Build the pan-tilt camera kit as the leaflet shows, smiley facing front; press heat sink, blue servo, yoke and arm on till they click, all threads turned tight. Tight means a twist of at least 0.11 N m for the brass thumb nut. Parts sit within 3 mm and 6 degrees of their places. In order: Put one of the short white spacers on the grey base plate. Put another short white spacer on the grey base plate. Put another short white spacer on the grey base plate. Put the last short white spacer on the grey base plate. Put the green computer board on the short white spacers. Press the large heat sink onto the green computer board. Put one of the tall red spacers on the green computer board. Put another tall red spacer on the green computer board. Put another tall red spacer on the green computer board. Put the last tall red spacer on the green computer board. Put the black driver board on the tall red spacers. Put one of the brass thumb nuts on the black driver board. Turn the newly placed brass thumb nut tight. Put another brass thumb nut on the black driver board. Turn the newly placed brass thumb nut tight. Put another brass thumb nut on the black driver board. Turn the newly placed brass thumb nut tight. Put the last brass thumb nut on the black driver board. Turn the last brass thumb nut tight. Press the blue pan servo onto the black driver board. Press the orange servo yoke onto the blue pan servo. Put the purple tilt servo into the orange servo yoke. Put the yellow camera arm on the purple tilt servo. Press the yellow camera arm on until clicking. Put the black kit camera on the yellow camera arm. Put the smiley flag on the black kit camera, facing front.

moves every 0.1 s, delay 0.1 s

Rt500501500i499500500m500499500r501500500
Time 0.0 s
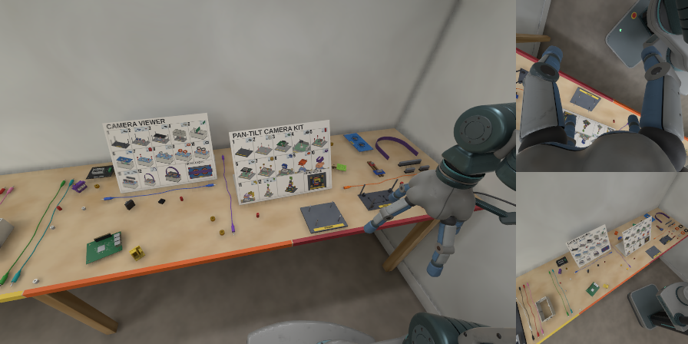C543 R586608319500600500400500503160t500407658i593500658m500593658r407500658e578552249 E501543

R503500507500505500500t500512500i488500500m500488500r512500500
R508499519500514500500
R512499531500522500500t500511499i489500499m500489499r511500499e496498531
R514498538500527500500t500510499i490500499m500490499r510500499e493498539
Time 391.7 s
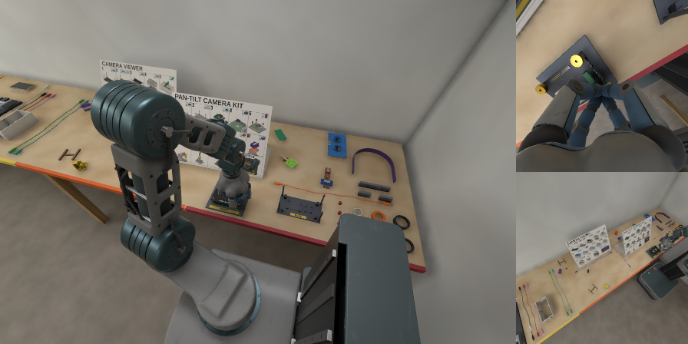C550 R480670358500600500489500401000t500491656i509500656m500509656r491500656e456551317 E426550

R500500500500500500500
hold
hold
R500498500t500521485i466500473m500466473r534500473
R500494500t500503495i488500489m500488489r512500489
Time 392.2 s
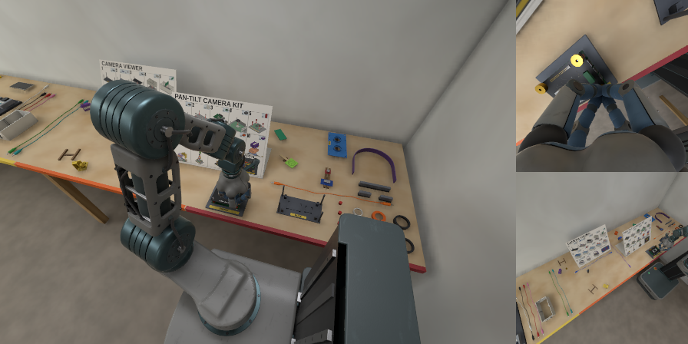C551 R480670358500600500490500400000t500491656i509500656m500509656r491500656e456551317 E426550

R500490500t500481500i516500499m500516499r484500499
R500488500t500475502i527500501m500527501r474500501
R499484500t500477504
R500481501t500488502i516500502
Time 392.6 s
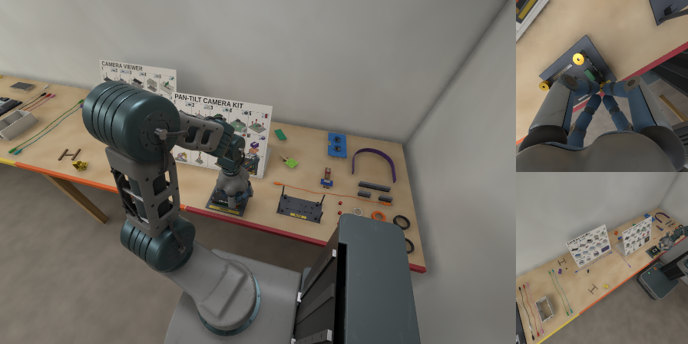C551 R480666358500600500490500400035t500472656i525500656m500525656r475500656e454549313 E426550

R500486500r493500501
hold
hold
hold
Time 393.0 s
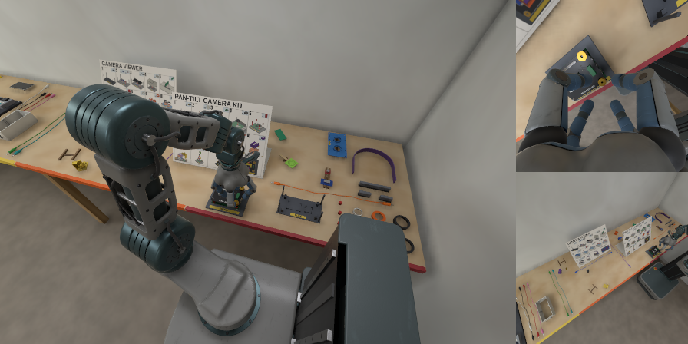C551 R480661358500600500490500401052t500464658i536500657m500536657r464500657e452549310 E426550

hold
R492500508500496500500
R482499517500492500500
R473498526500489500500
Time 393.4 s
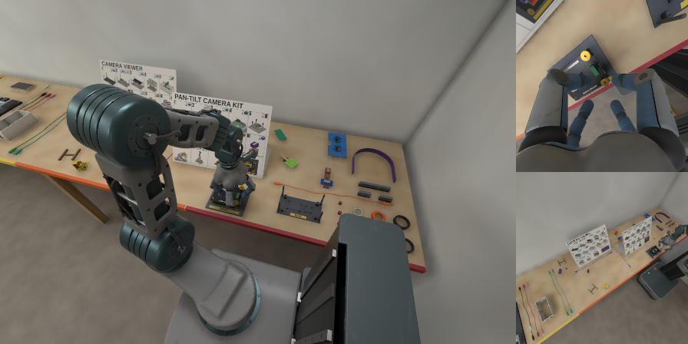C551 R476661361500600500496500400053t500464658i536500657m500536657r464500657e452549312 E426550

R467498531500486500500
R464498534500484500500
R462498536500483500500
R461498536500483500500
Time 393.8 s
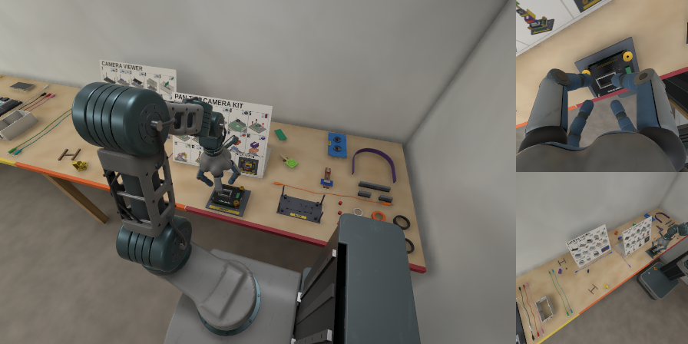C551 R464660373500600499514499401053t500464658i536500657m500536657r464500657e450551317 E426550

R461498537501483501500
R461498537501483501500
R462498536501483500500
R462498537501483500500
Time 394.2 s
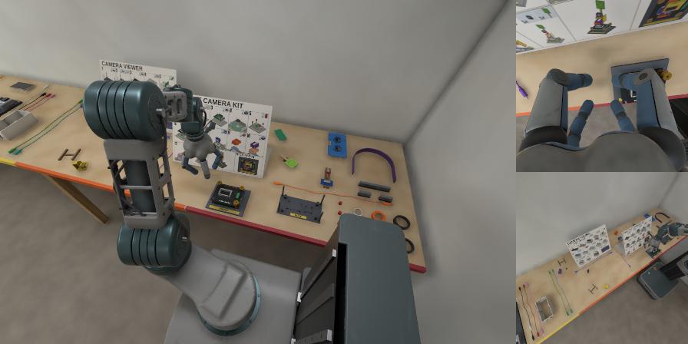C551 R447659389500600499538499408053t500464658i536500657m500536657r464500657e446554327 E426550

R462498536500483501500
R465498534500484501500
R469498530501486501500
R473498525501488500500
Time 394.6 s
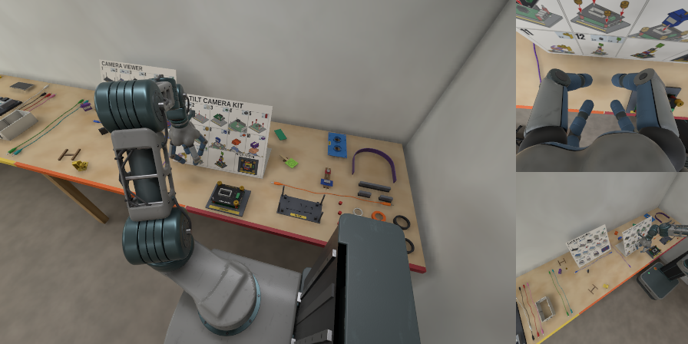C551 R432658403500600499559499419053t500464658i536500657m500536657r464500657e441560338 E426550

R479499519501491500500
R488500511500495501500
hold
hold
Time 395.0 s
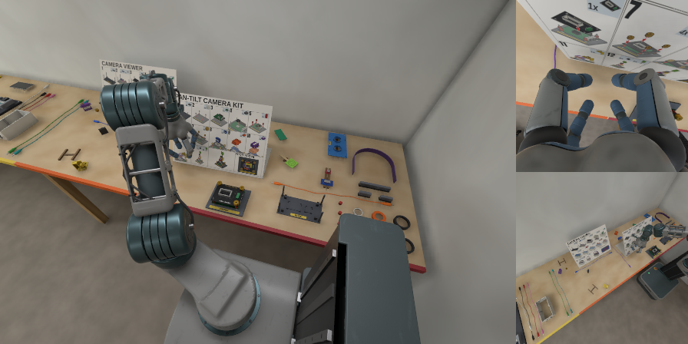C551 R425658410500600499568499427053t500464658i536500657m500536657r464500657e438565345 E426550

R500500500501500500500
R500500500
hold
B501500500
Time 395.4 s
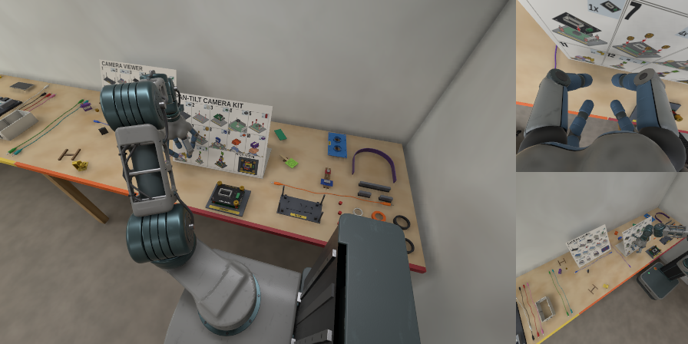C551 R425658410500600500568500427053t500464658i536500657m500536657r464500657e438565345 E426550

B505500500
B510500500
B516500500
B521500500
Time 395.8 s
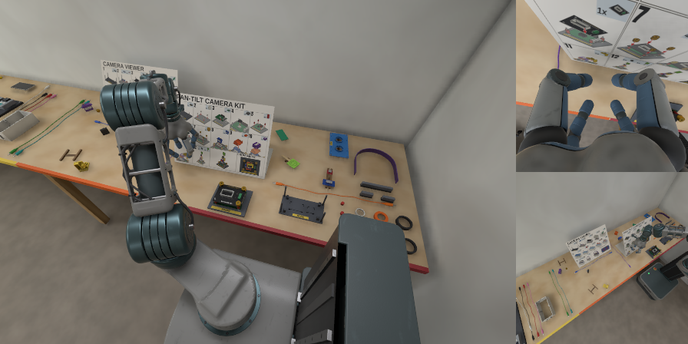C551 R425658410500600500568500427053t500464658i536500657m500536657r464500657e438565345 E426550

B526500500
B531500500
B537500500
B541500500
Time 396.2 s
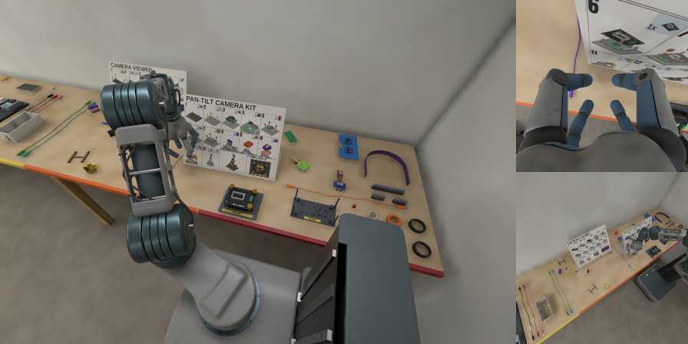C551 R425658410500600500568500427053t500464658i536500657m500536657r464500657e438565345 E426550

B545500500
B549500500
B554500500
B557500500
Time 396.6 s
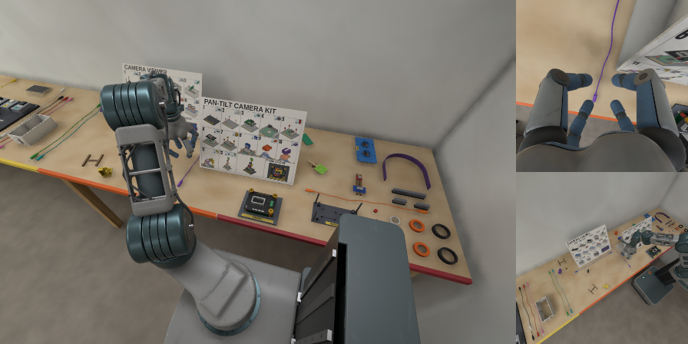C551 R425658410500600500568500427053t500464658i536500657m500536657r464500657e438565345 E426550

B560500500
B563500500
B566500500
B568500500
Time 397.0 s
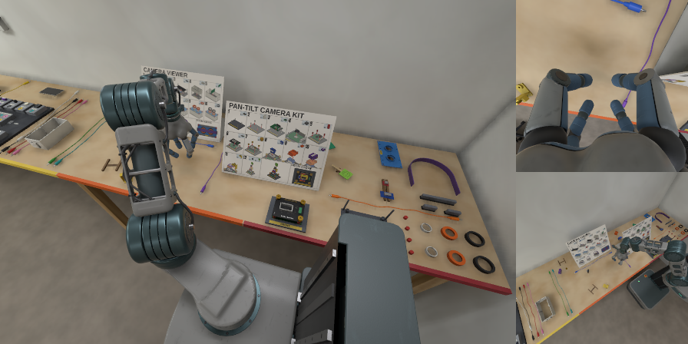C551 R425658410500600500568500427053t500464658i536500657m500536657r464500657e438565345 E426550

B570500500
B571500500
B572500500
B573500500
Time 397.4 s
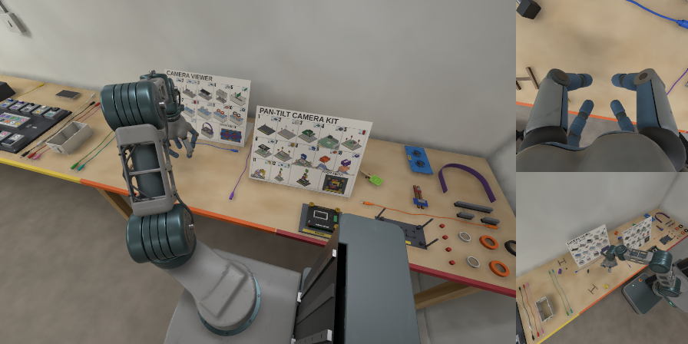C551 R425658410500600500568500427053t500464658i536500657m500536657r464500657e438565345 E426550

B573500500
B573500500
B572500500
B571500500
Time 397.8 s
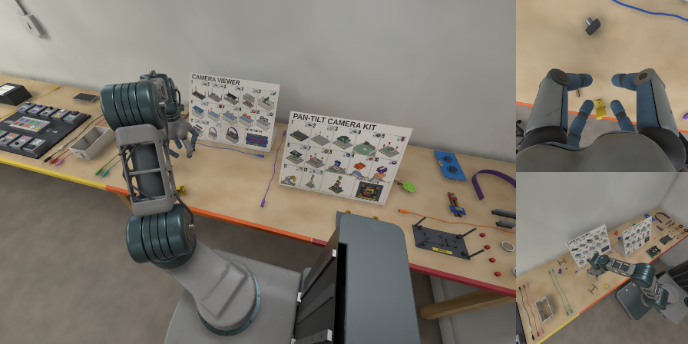C551 R425658410500600500568500427053t500464658i536500657m500536657r464500657e442565344 E426550

B570500500
B569500500
B566500500
B563500500
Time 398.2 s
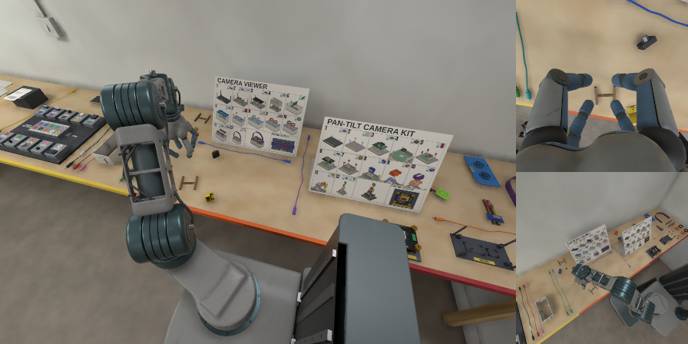C551 R425658410500600500568500427053t500464658i536500657m500536657r464500657e439565345 E426550

B561500500
B558500500
B554501500
B550501500
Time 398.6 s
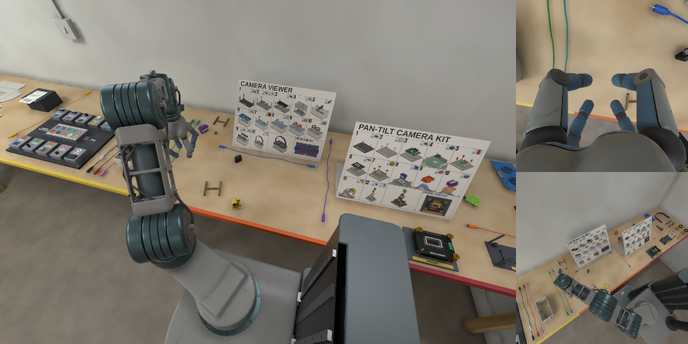C551 R425658410500600500568500427053t500464658i536500657m500536657r464500657e439565345 E426550

B546500499
B541500498
B537500499
B532500500
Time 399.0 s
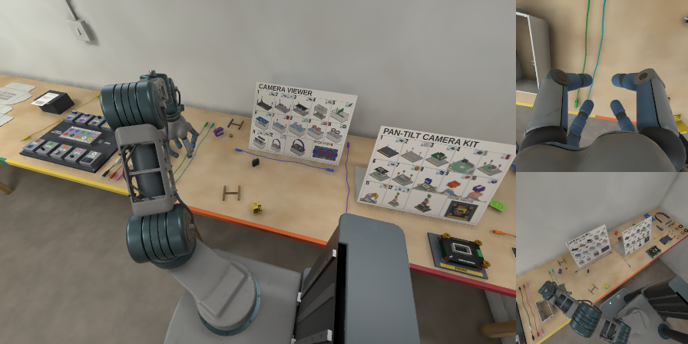C551 R425658410500600500568500427053t500464658i536500657m500536657r464500657e441565344 E426550

B527500500
B522500500
B517500500
B511500500
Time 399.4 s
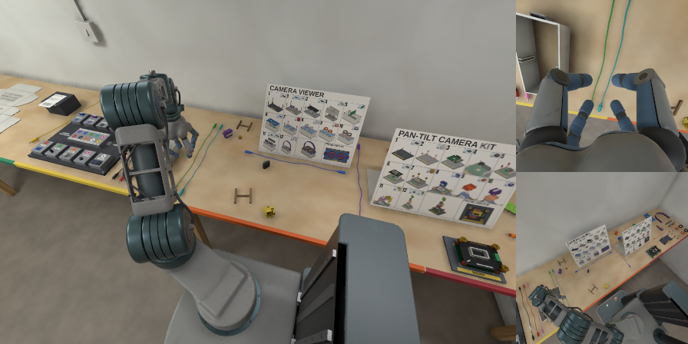C551 R425658410500600500568500427053t500464658i536500657m500536657r464500657e439565345 E426550

B506500501
hold
hold
hold
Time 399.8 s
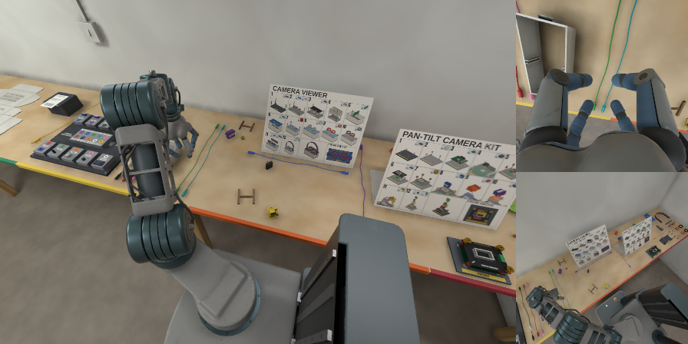C551 R425658410500600500568500427053t500464658i536500657m500536657r464500657e438565345 E426550

B502500496
B506500486
B511500471
R501500501 B516499456
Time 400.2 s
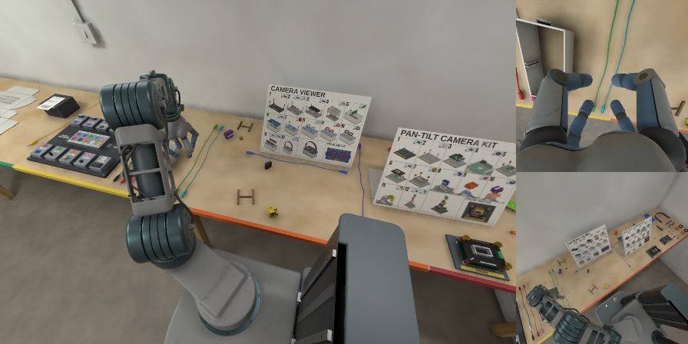C550 R425658410500600500568500427053t500464658i536500657m500536657r464500657e438565344 E426550

B521499444
B524499437
B526498432
R501500500 B528498428
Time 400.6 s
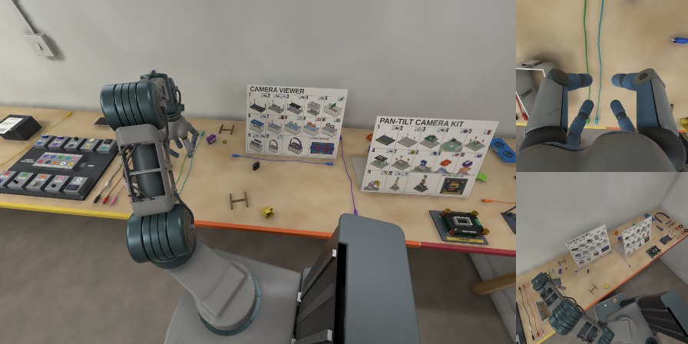C550 R425658410500600500568500427053t500464658i536500657m500536657r464500657e439565345 E426550

B528498429
B526498435
B523498441
R500500500 B519499452
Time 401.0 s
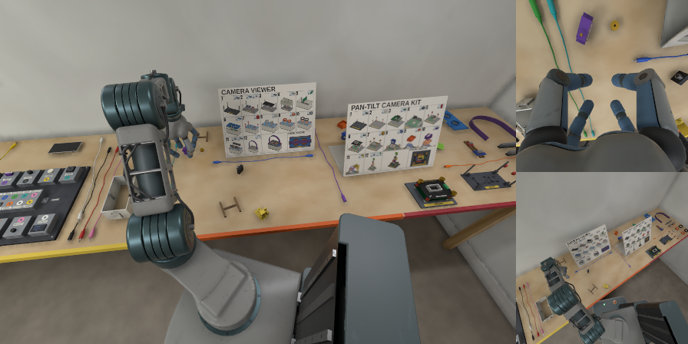C551 R426658410500600500568500427053t500464658i536500657m500536657r464500657e439565345 E426550

R499500500 B514499465
B509499479
R499499499
R499500499
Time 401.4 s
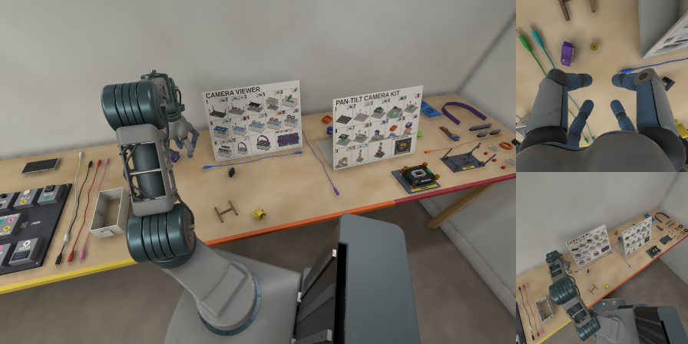C551 R425658410500600500568500427053t500464658i536500657m500536657r464500657e439565345 E426550

hold
hold
R500500500
hold
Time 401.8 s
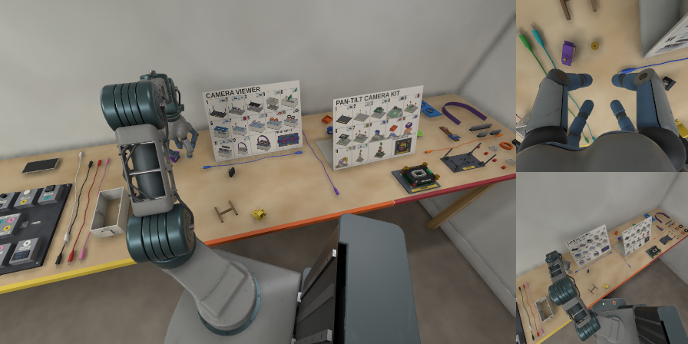C551 R425658410500600500568500427053t500464658i536500657m500536657r464500657e438565345 E426550

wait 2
R497500509
R493501519
R491509526
R491517527
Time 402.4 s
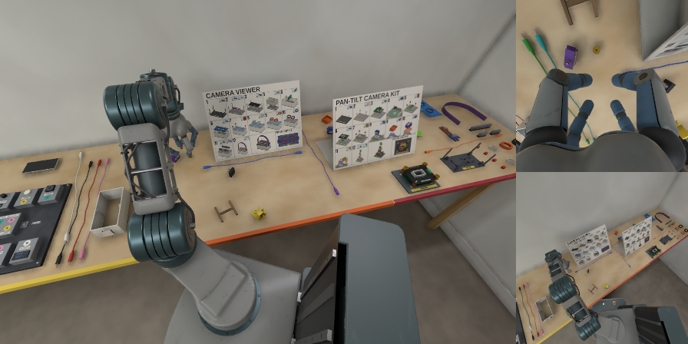C551 R423658415500600500568500427053t500464658i536500657m500536657r464500657e438569351 E426550

R494524518
R498527509
R500525503
R500520501
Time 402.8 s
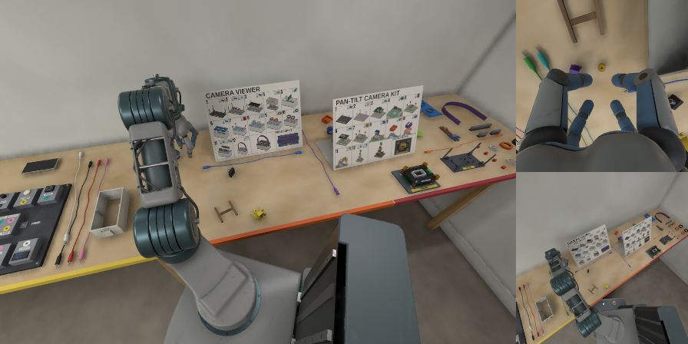C551 R421668422500600499568500427053t500464658i536500657m500536657r464500657e437577358 E426550

R501512500
hold
R500500499
hold
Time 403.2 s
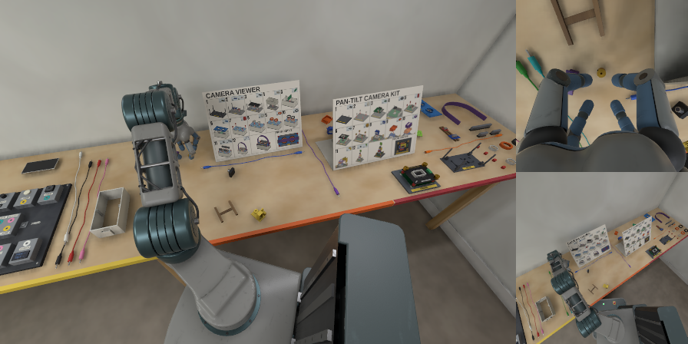C551 R421673422500600500568500427053t500464658i536500657m500536657r464500657e437578358 E426550

hold
hold
hold
R500506508t500512500i489500500m500489500r512500500
R500512515i488500500
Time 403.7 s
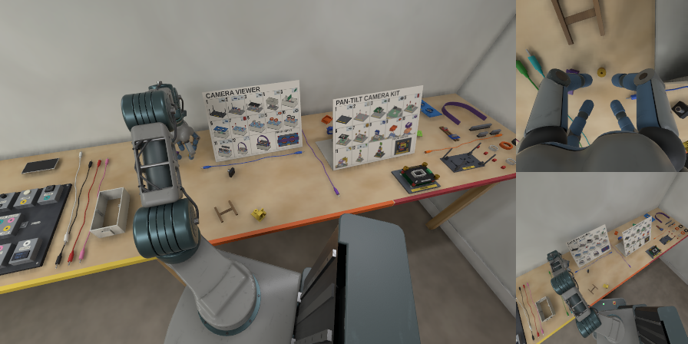C551 R421673422500600500568500427053t500464658i536500657m500536657r464500657e437578358 E426550

R500518516t500513500i488500500m500488500r512500500
R500520511t500512500i488500500m500488500r512500500
R499518505t500506500i489500500m500488500r511500500
R500513502t500506500i495500500m500495500r505500500
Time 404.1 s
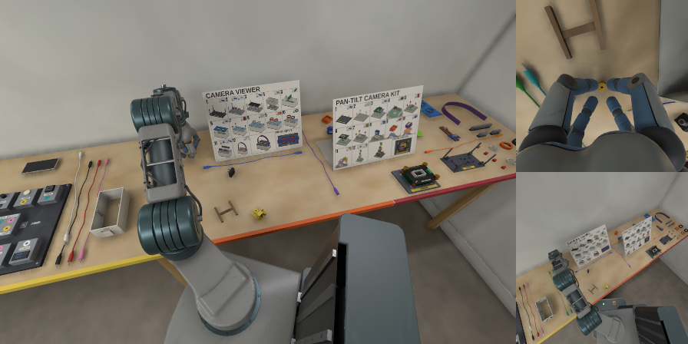C551 R421679427500600500568500427025t500479658i523500658m500523657r477500658e437585364 E426550

R500507500i496500500m500495500r504500500
Rt500504498i496500498m500497498r504500498
Rt500504497i494500496m500494496r507500496
Rt500505497i493500496m500493496r507500496
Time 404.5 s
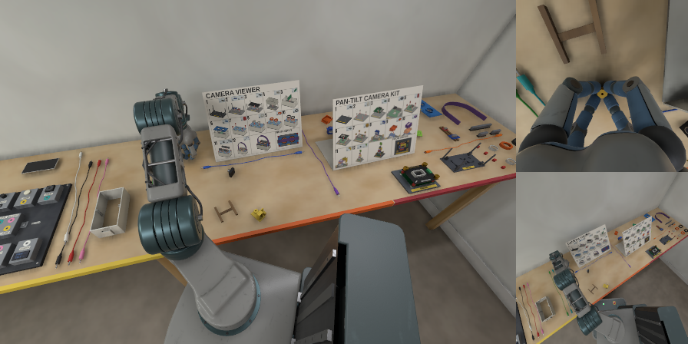C551 R421683428500600500568500427014t500484658i517500658m500517658r483500658e437587365 E426550

Rr507500496
hold
Ri493500497m500493497
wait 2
R501488501m500492496r508500496
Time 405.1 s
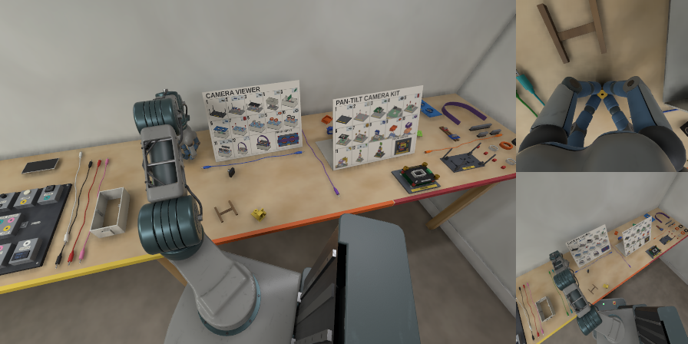C551 R421683428500600500568500427013t500485657i516500657m500517657r484500657e437587365 E426550

R502474500i492501496
R505461498500501500500
R511455493500502500500t500505497i492501496
R521457487500504500500
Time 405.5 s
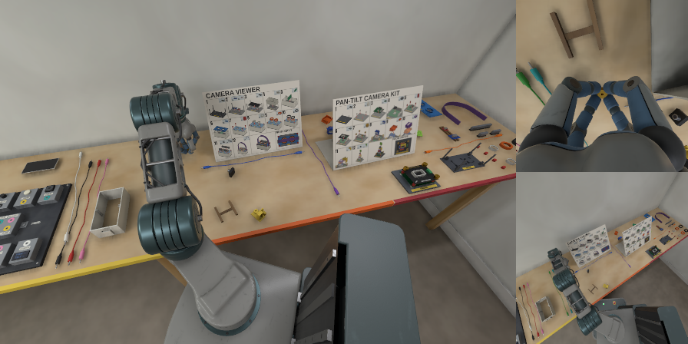C551 R423669427500600500567500426013t500485657i516500657m500517657r484500657e439579360 E426550

R532464481500506500500
R540477476499506500500
R545488473499506500500
R547496471499506499500
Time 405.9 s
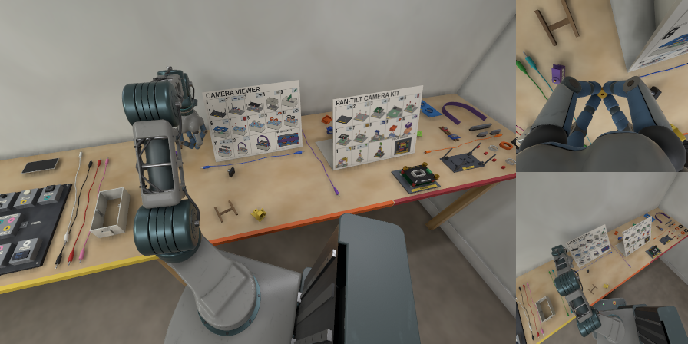C551 R439658417499600501560501420013t500485657i516500657m500517657r484500657e446566350 E426550

R547499471499507499500
R547500471500507500500
R548500471500506500500
R548499471499506499500
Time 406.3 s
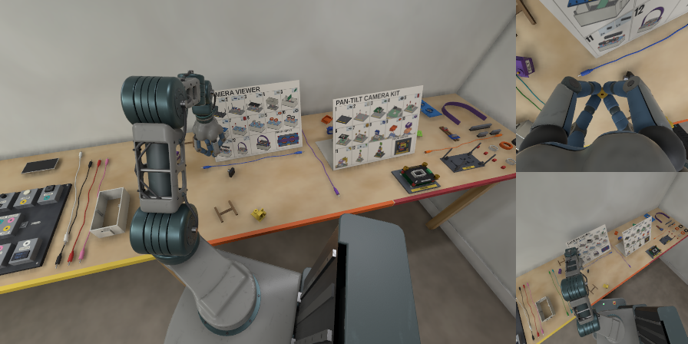C551 R459658405499600501553501415013t500485657i516500657m500517657r484500657e453559341 E426550

R547500471499506499500
R548500472499507500500
R548500471500507500500
R548500471500506500500
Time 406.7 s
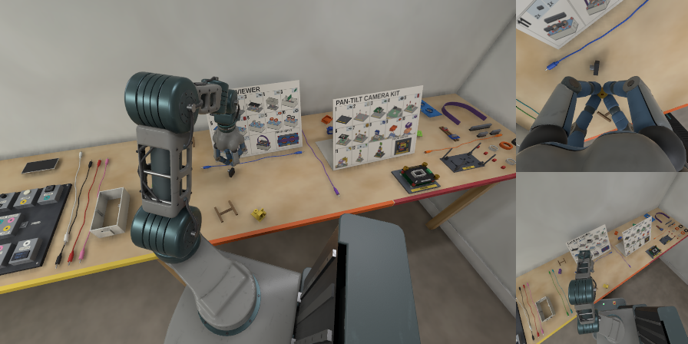C551 R479658393500600501544501410013t500485657i516500657m500517657r484500657e460555334 E426550

R547500471499506500500t500505498i492501496r508501496
R548500472499506499500i492501496r508501496
R548500472499506499500i492501496r508501496
R547500471500507500500i492501496r508501496
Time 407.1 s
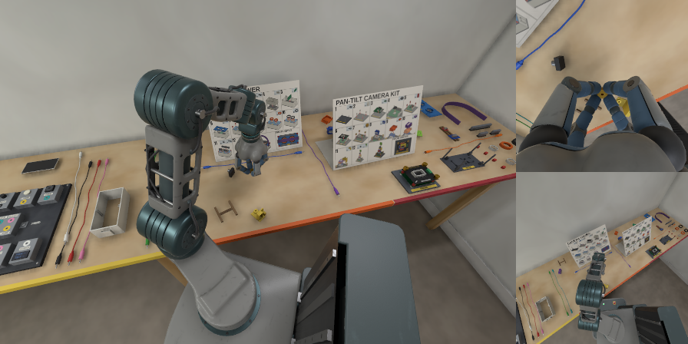C551 R499658381500600500536500407013t500485657i516500657m500517657r484500657e467553330 E426550

R548499471500507500500i492501496r508501496
R548500471500506500500i492501496r508501496
R547500472499506500500i492502496r508502496
R547500472499506499500i492502496r508502496
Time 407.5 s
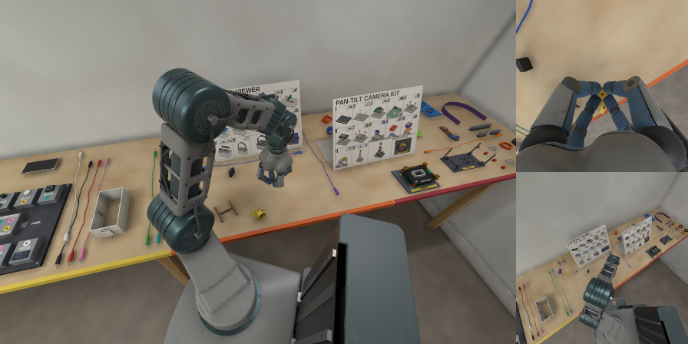C551 R516658370500600501528501404013t500485657i516500657m500517657r484500657e473552328 E426550

R548499472500506499500i492502496r508502496
R548499471500507500500i492502496r508502496
R548500471500507500500i492502496r508502496
R547501471500506500500i492502496r508502496
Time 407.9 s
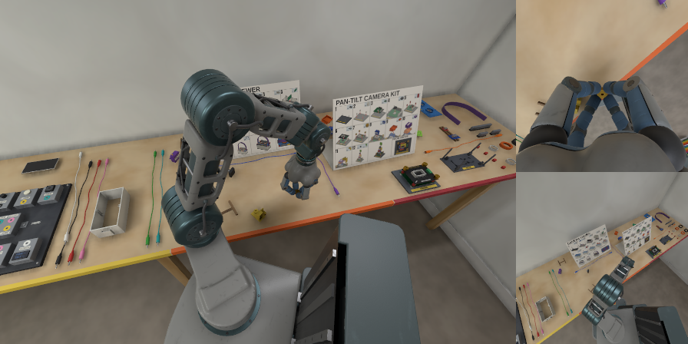C551 R539658356500600500518501402013t500485657i516500657m500517657r484500657e486553327 E426550

R547500471500506499500i492502496r508502496
R547500471499506500500i492502496r508502496
R548500472499506500500i492502496r508502496
R548500472500506499500i492502496r508502496
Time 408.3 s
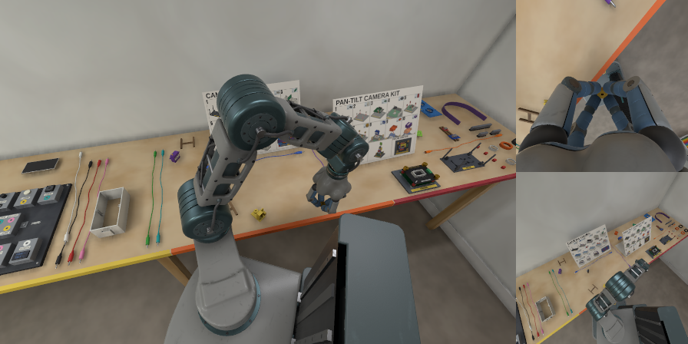C551 R559658344499600500510500400013t500485657i516500657m500517657r484500657e500556326 E426550

R547500471500507499500i492502496m500492496r508502496
R544500473500506499500i492502496r508502496
R540500476500505500500i492502496r508502496
R533500480500505500500i492502496r508502496
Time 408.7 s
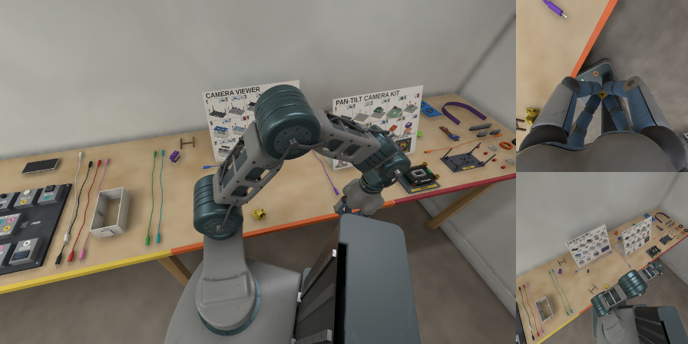C551 R577658333500600500501500400013t500485657i516500657m500517657r484500657e514559324 E426550

R526500484500504499500i492502496r508502496
R515500491500502499500i492502496r508502496
Ri492502496r508502496
Ri492502496r508502496
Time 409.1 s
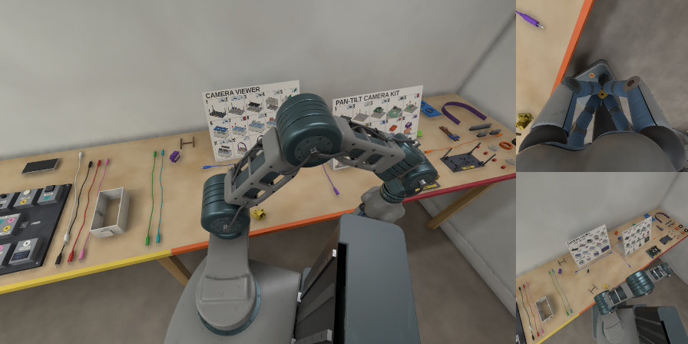C551 R585658328500600500497500400013t500485657i516500657m500517657r484500657e520561322 E426550

Ri492502496r508502496
Rt500504498i492502496r508502496
Ri492502496r508502496
Ri492502496r508502496
R500499501i492502496r508502496
Ri492502496r508502496
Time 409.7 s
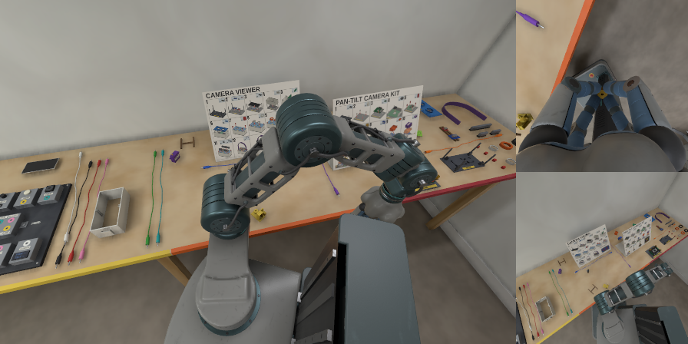C551 R584658328500600500497500400013t500484657i516500657m500517656r484500657e520561322 E426550

Ri492502496r508502496
R499500500i492502496r508502496
Ri492502496r508502496
Ri492502496r508502496
Ri492502496r508502496 B499500504
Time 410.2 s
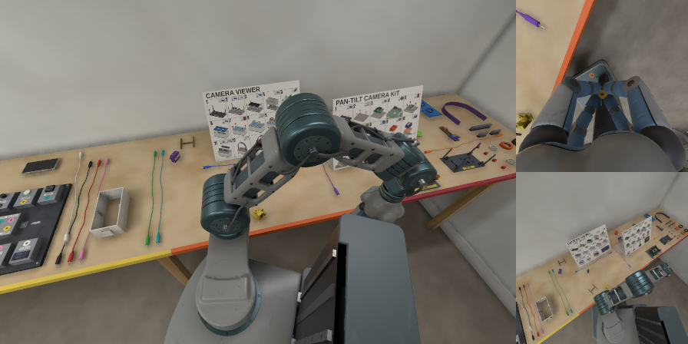C551 R584658328500600500497500400013t500484657i516500657m500517656r484500657e520561322 E426550

Ri492502496r508502496 B495500514
Ri492502496r508502496 B489500529
Ri492502496r508502496 B484499541
Ri492502496m500491496r508502496 B479499549
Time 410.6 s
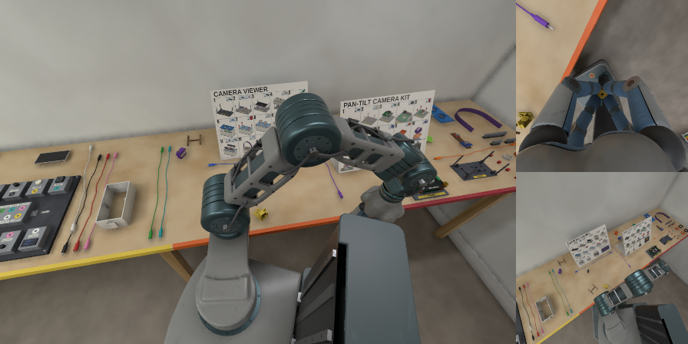C551 R584658328500600500497500400013t500484657i516500657m500517656r484500657e520561322 E426550

R500500501i492502496r508502496 B476499555
Ri492502496r508502496 B474499560
Ri492502496m500492496r508502496 B473499564
Ri492502496r508502496 B474499564
